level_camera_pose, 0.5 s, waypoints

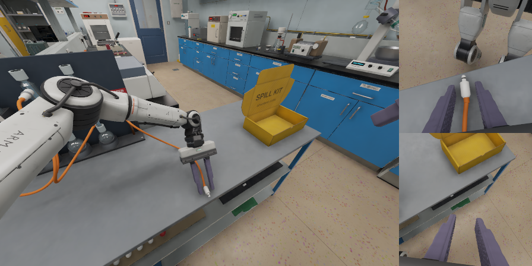R 354 137 201, 7 91 42, 98 0 -18, 36. L 24 482 257, 22 81 -54, -93 0 -37, 36. Base. Head 10 40. Camera 499, 0 64 77, 100 0 0
R588534300507591542598500482036 L506621314522581446407500463036 B500500500 E500500

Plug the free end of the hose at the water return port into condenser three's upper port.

R589534300 L506619314522581446407500463000
